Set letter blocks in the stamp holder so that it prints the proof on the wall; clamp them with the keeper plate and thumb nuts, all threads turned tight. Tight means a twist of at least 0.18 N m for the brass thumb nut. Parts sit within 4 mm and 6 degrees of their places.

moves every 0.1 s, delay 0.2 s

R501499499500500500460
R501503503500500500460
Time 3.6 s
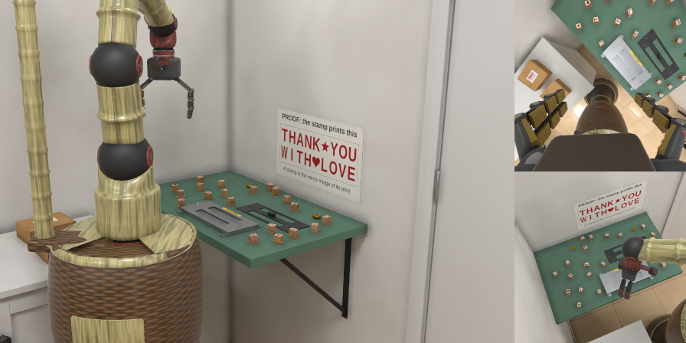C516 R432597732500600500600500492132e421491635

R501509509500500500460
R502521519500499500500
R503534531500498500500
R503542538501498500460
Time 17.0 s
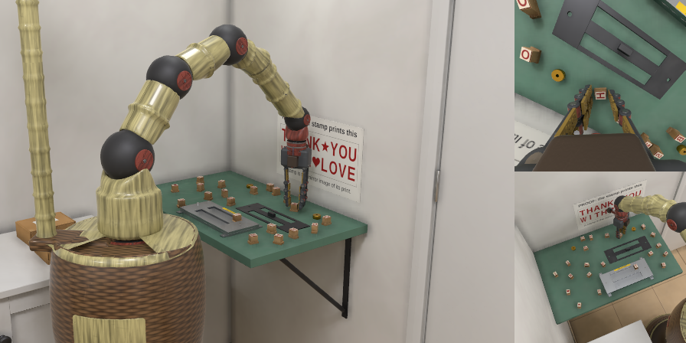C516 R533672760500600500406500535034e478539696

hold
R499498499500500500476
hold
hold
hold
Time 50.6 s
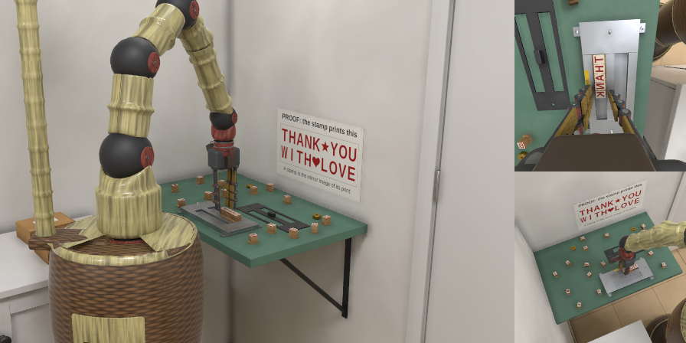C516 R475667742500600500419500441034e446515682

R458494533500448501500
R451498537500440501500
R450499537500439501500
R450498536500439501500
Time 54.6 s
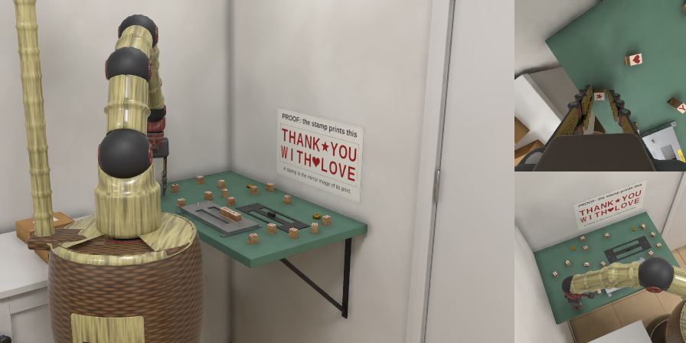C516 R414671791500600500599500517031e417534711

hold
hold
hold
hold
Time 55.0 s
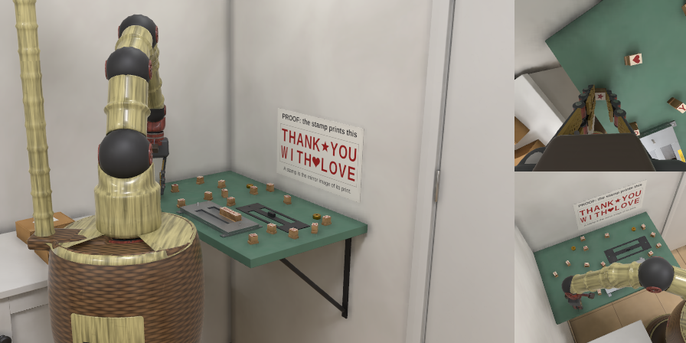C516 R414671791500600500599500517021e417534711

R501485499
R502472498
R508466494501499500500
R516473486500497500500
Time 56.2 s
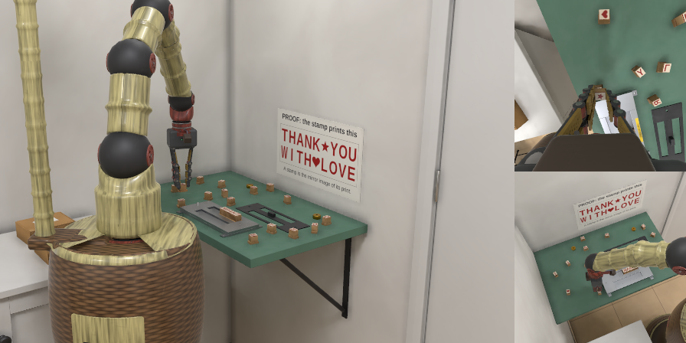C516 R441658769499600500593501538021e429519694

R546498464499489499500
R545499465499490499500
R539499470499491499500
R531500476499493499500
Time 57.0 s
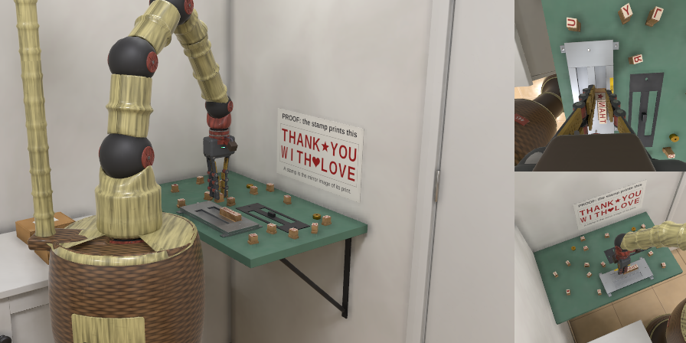C516 R471659746499600500581500559021e443513681

R500502499
hold
R500499499
hold
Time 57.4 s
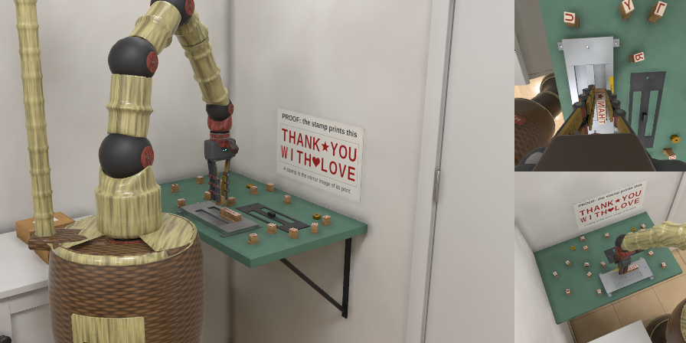C516 R472661746500600500581500559021e444514682

hold
hold
hold
R498499499
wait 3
R499505499
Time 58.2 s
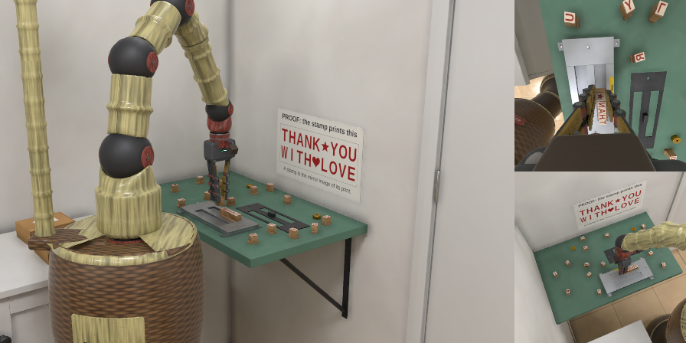C516 R471661746500600500581500559021e444514682

R499511499
R499514499
R500512500
R500509498
R501507497
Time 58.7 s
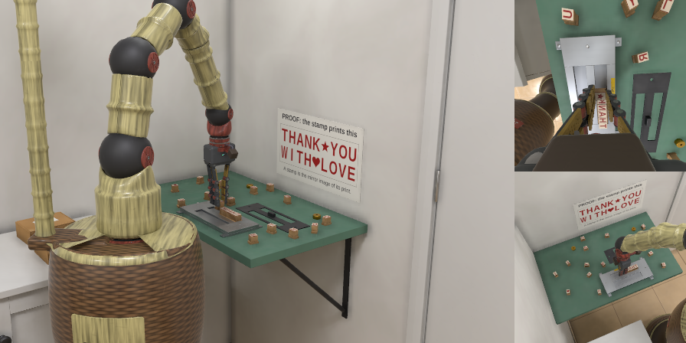C516 R471665746500600500581500559021e445516684

R501505498
R501506497
hold
hold
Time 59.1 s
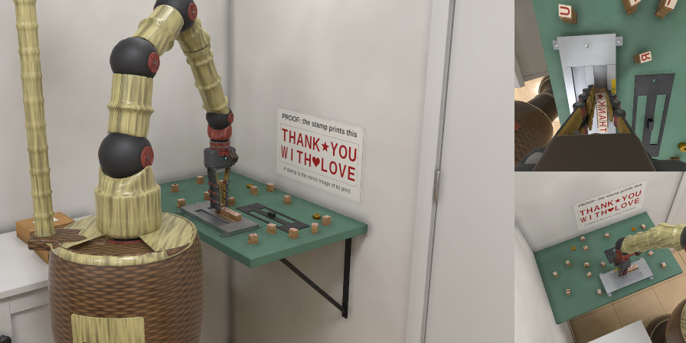C516 R471668746499600500581500559021e446518685

R500502499
R499498500
R499497500
R499495499
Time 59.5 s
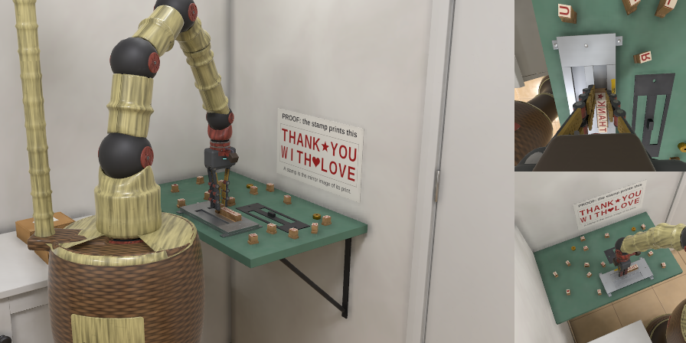C516 R471668746500600500581500559021e446518686

R499489498
R500483499
R500483499
R499487499
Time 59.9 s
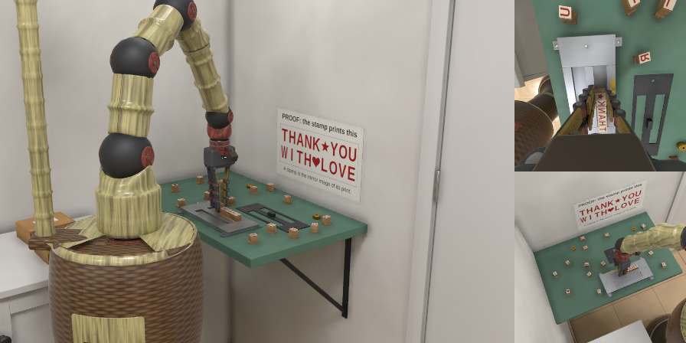C516 R471666746500600500581500559021e445517684

hold
R500496500
hold
R500498499
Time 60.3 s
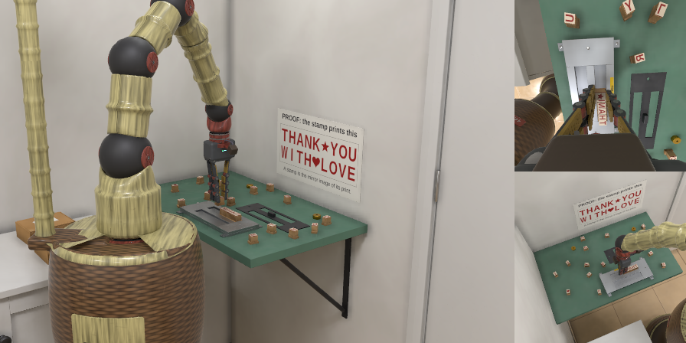C516 R471661746500600500581500559021e444514682

hold
hold
hold
R499505498
R499511498
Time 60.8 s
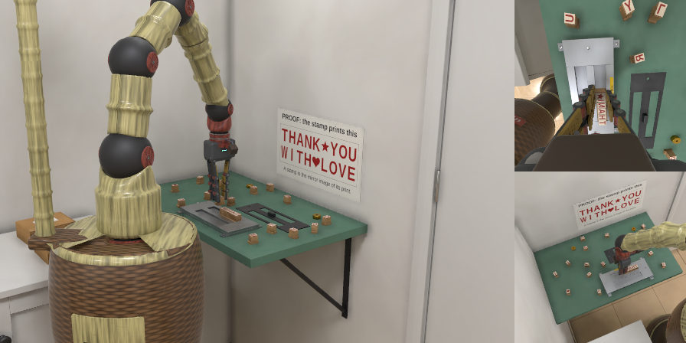C516 R471661746500600500581500559021e444514682

R499514498
R500512499
R501510498
R502507498
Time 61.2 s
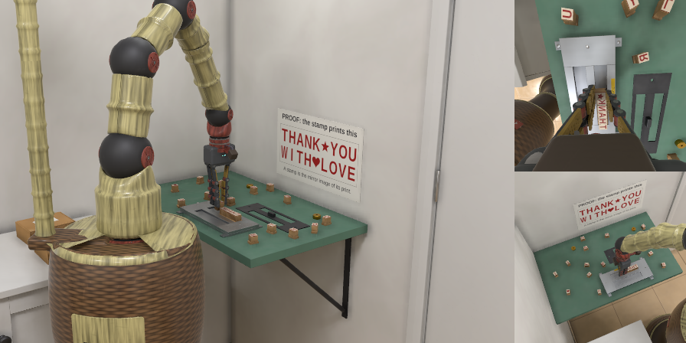C516 R471665746500600500581500559021e445516684

R502504498
R502505498
hold
hold
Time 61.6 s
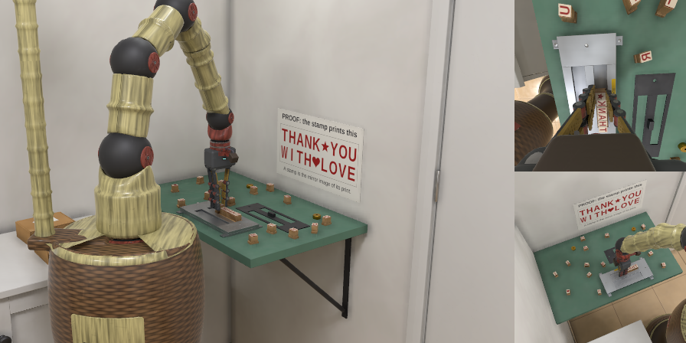C516 R471668745499600500581500559021e446518686

R500502499
R499499500
R499497500
R499495500
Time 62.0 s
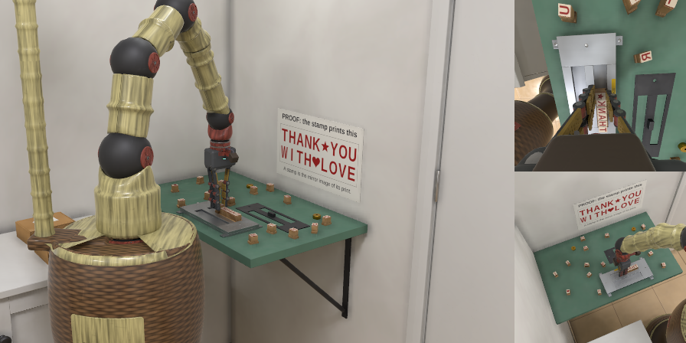C516 R471668745500600499581501559021e446518686

R500489499
R500483498
R500483498
R499487499
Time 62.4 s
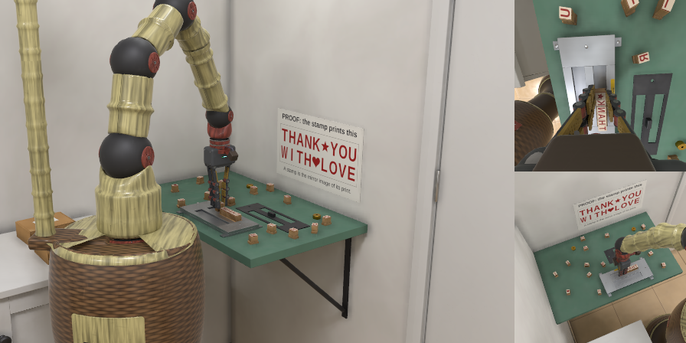C516 R472666746500600500581500559021e445517685

R499492500
hold
R500499499
hold
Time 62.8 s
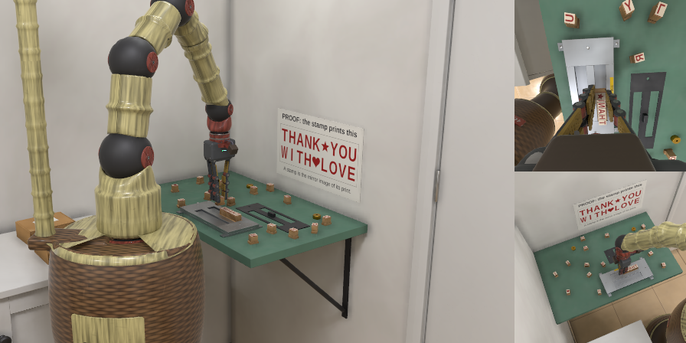C516 R471661746500600500581500559021e444514682

hold
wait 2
R499505499
R499511499
R499514499
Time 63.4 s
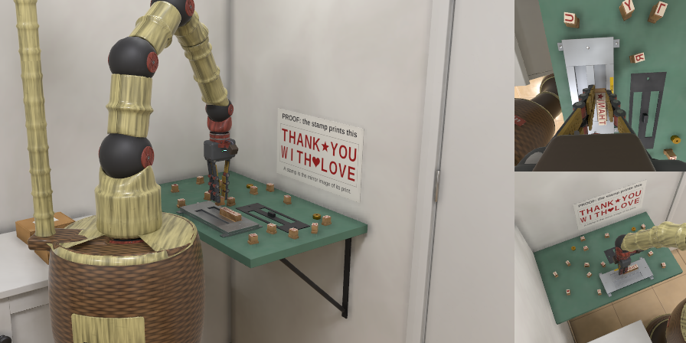C516 R471662746500600500581500559021e444514682

R500511500
R500509499
R500506498
R501502497
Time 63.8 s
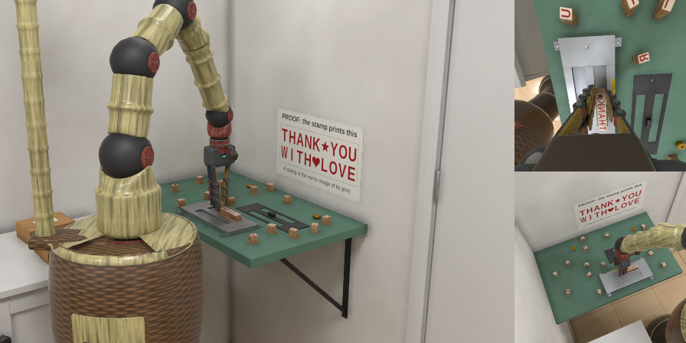C516 R471667746500600500581500559021e445517685

R501501496
R500501496
R500502497
hold
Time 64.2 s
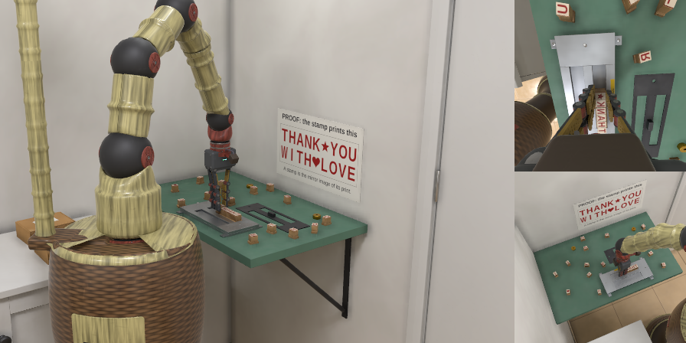C516 R472669746500600501581500559021e446518686

hold
hold
R499499498499500500513
hold
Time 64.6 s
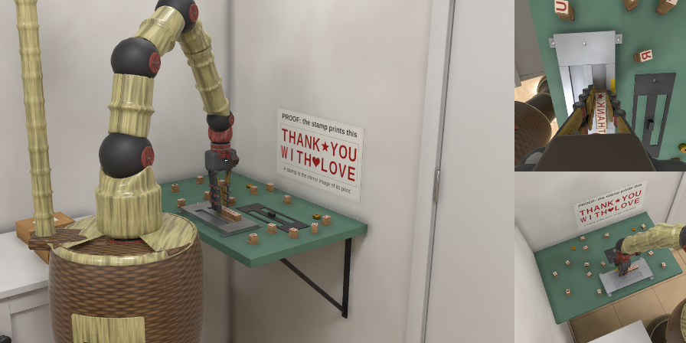C516 R472670745500600500581500559021e446518686

hold
hold
hold
hold
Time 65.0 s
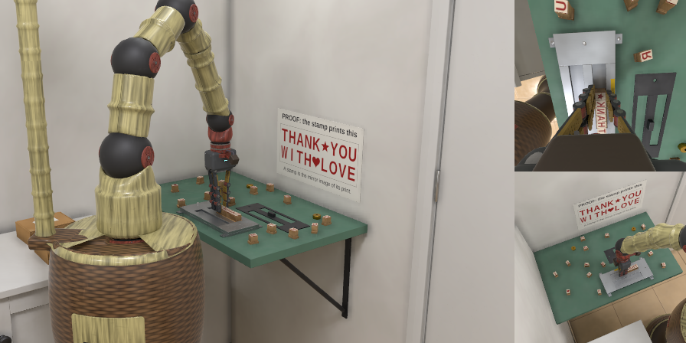C516 R472670745500600500581500559021e446518686

hold
hold
hold
hold
R499489499
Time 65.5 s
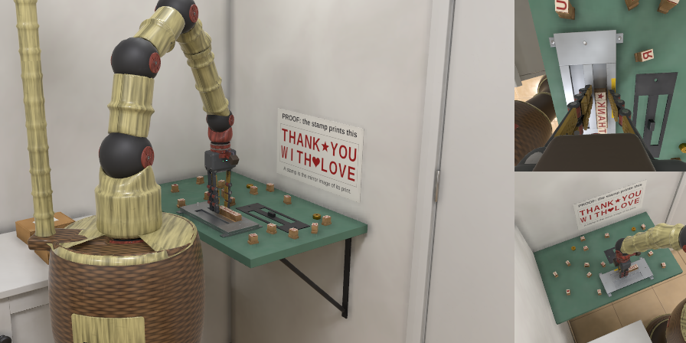C516 R472670745500600499581500559034e446519686

R499480500
R497476507501506500500
R494482516500513500500
R490489532500524500500
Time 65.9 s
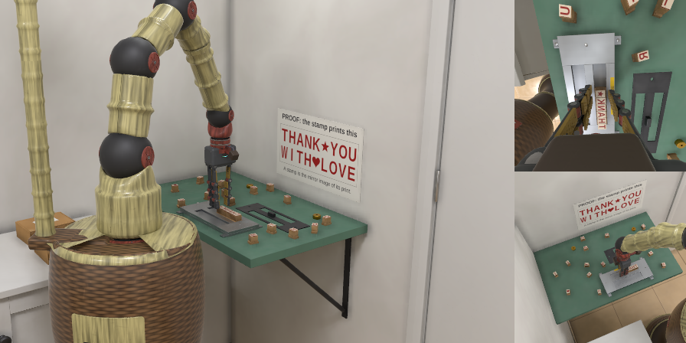C516 R472666745500600500581500559034e445516684

R487495544500532500500
R485498549500537500500
R484498550500538500500
R484498549501539500500
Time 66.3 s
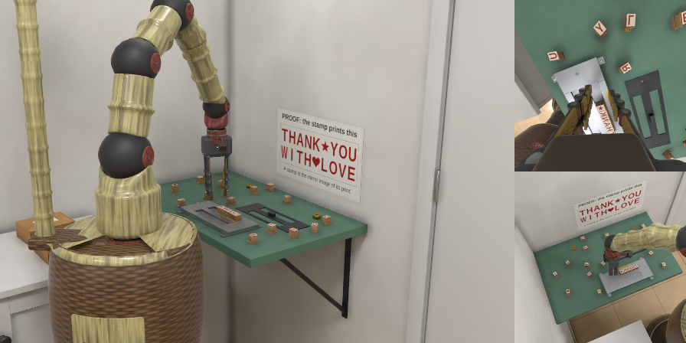C516 R468661760500600500597500525034e443518689

R485498547501538500500
R487499540501532500500
R489501532501525500500
R493504520501517500500
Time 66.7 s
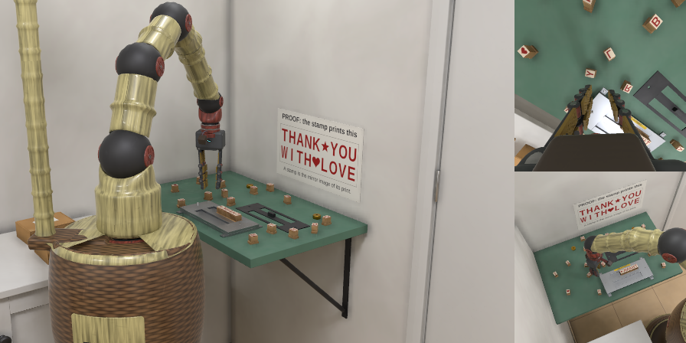C516 R462661780500600499596500472034e440525700

R496507511501510501500
R499509503
R501508500501501500500
R501505498
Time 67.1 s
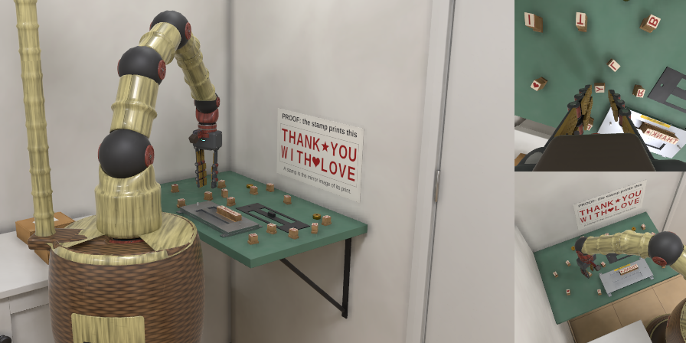C516 R459664788500600499588500452034e439531707

R500502499
hold
hold
hold
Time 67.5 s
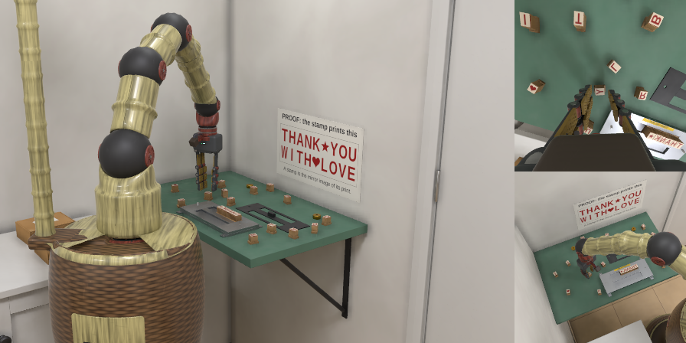C516 R459666788500600500588500452034e440533708

hold
hold
hold
R500498498
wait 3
R500505499
R500511499
R500513499
R500508500
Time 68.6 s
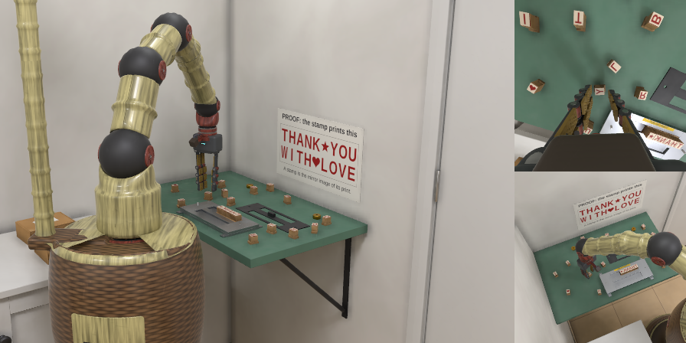C516 R459667788500600500588500452034e440533708

R500503499
R500500498
hold
hold
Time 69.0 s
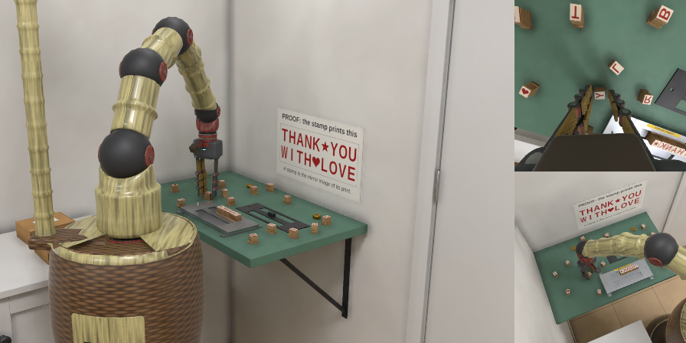C516 R459671788500600500588500452034e440535710

R500498499500500500476
hold
hold
hold
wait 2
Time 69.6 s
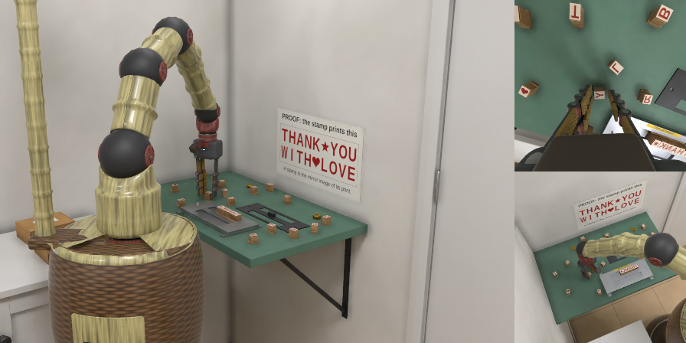C516 R460671788500600500588500452034e440535710

hold
hold
hold
hold
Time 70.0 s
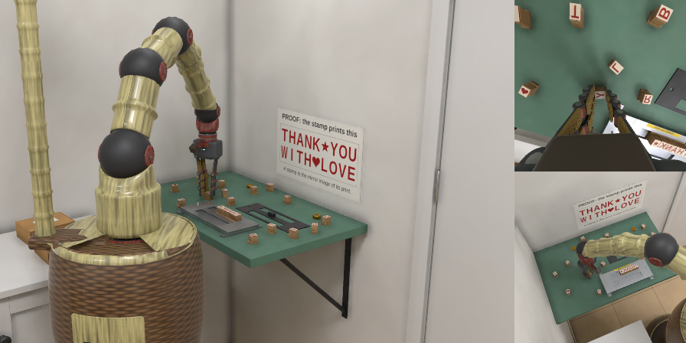C516 R460671788500600500588500452022e440535710

R500485499
R500472499501501500500
R502466494501508500500
R503473486500519500500
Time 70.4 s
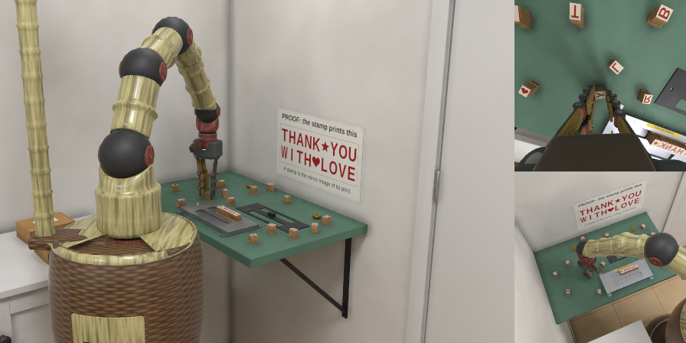C516 R459670788500600499588500452021e440535709

R506482477499534500500
R508490469499547500500
R510496464499553500500
R510497463500554500500
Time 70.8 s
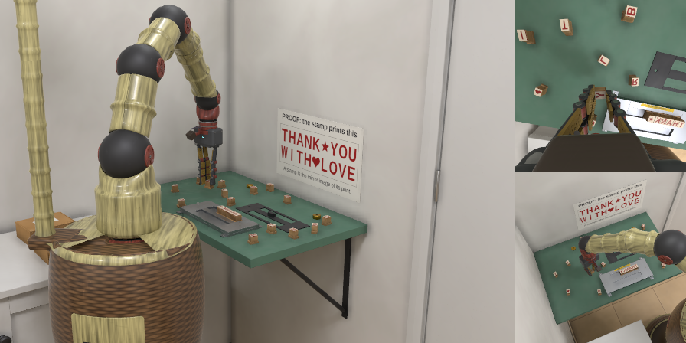C516 R461659783500600501572500431021e439526702

R509498462500555500500
R509498463500555500500
R509499463499555500500
R509499465499553500500
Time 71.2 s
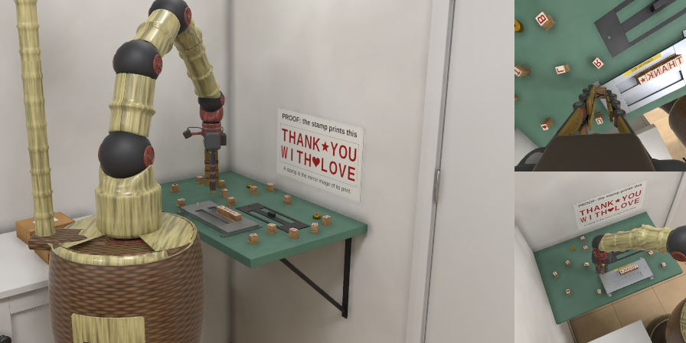C516 R464658769500600501504501400021e441520693

R508499470499546500500
R506500475499537500500
R504501484500524500500
R502503490500513500500
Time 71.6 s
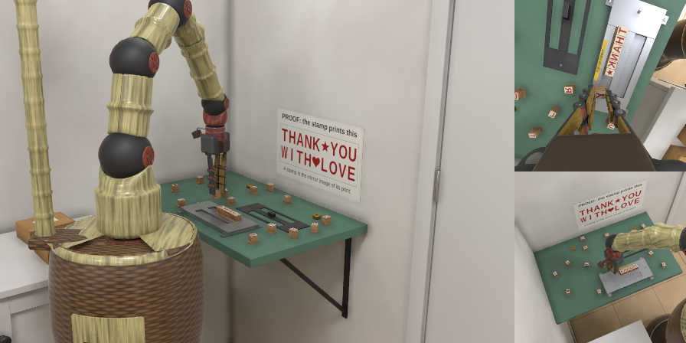C516 R468659755500600500436500423021e442515685

R500504496500506499500
R500504498
R499503499
hold
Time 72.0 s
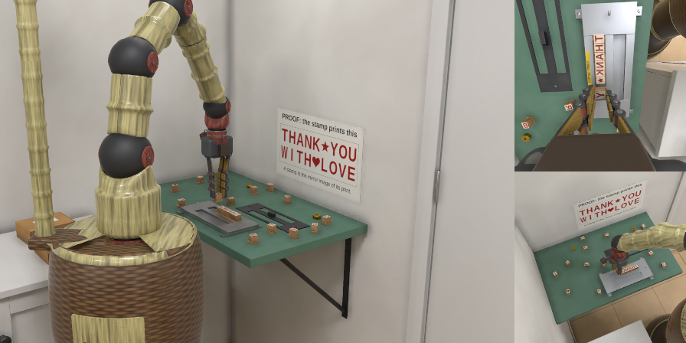C516 R469660750500600500419500441021e443515684

hold
hold
hold
R500505499
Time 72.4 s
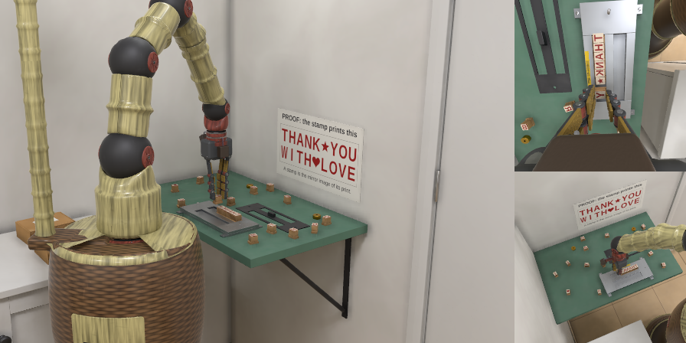C516 R469662750501600500419501441021e443515684

R500511498
R501514497
R501512498
R501509498
R500506497500500500500
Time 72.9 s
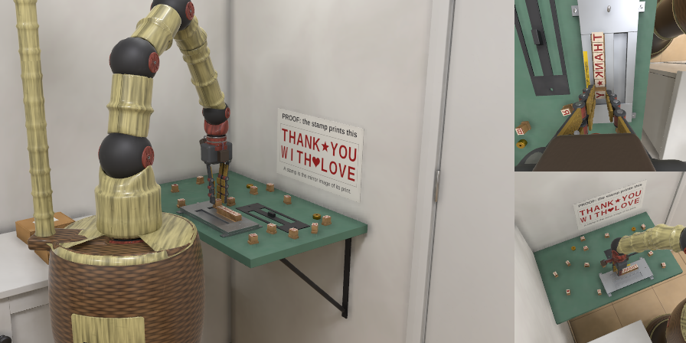C516 R469666750500600500419500441021e444517686

R500504498
R500503499
R500501499
hold
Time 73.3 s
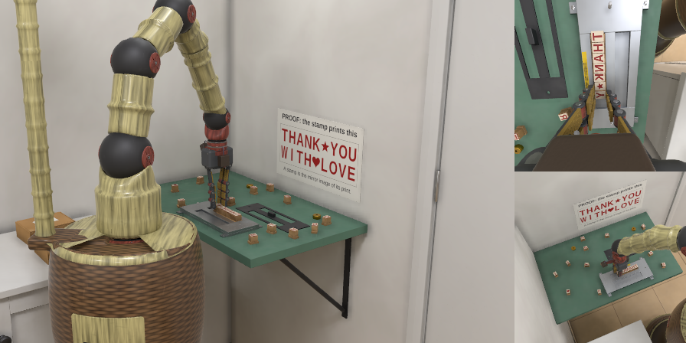C516 R469669749500600500419500441021e444519688

hold
R499499499500500500513
hold
hold
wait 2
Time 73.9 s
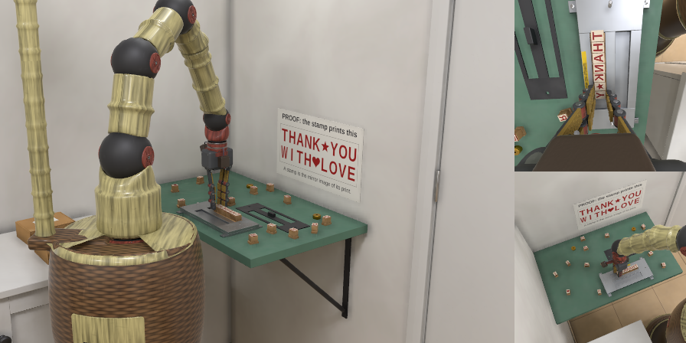C516 R469670749500600500419500441021e445519688

hold
R500498499
hold
hold
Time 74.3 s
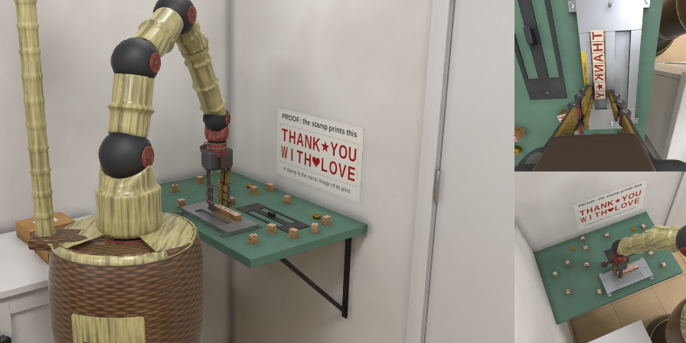C516 R469670749500600500419500441034e445519688

hold
R500489499
R501480498
R509477495500497500500
R519483489500494500500
R537489481500490500500
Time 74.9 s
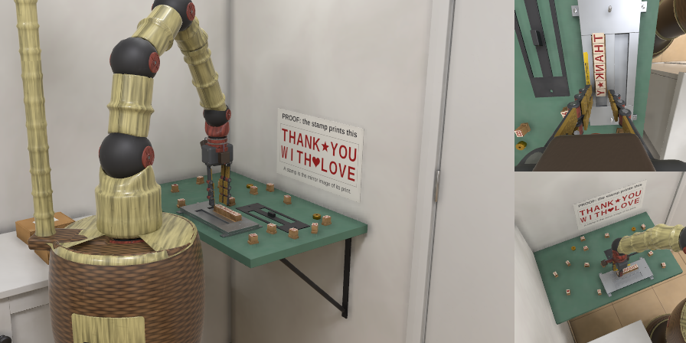C516 R470665749500600500419500441034e444517686

R552494474500487500500
R560497470500485500500
R561498470500484500500
R560499469499483500500
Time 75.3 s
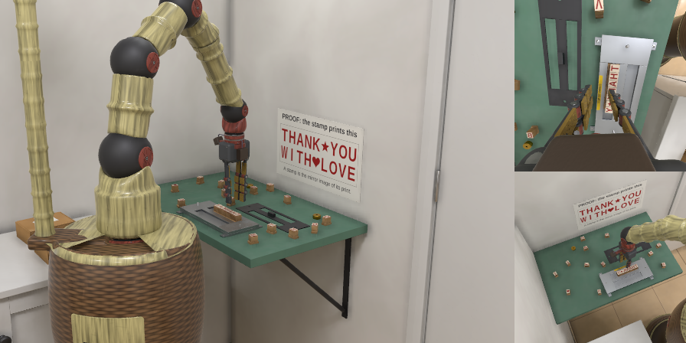C516 R486661741500600501429500429034e449515680

R559499470499483499500
R559499470500484499500
R559498470500484499500
R559499469500484499500
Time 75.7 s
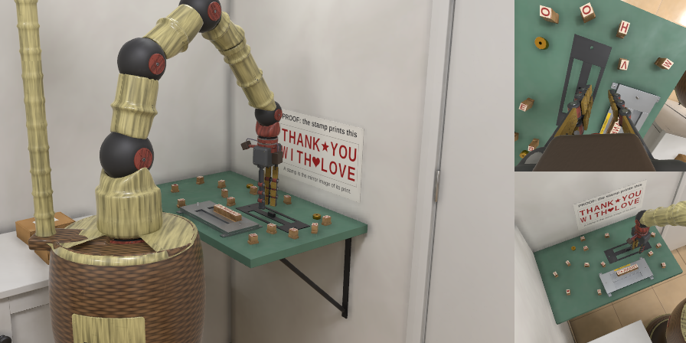C516 R511661728499600501448500415034e462516675

R558499471500484498500
R549500474499487498500
R539501480499489499500
R524504487499493499500
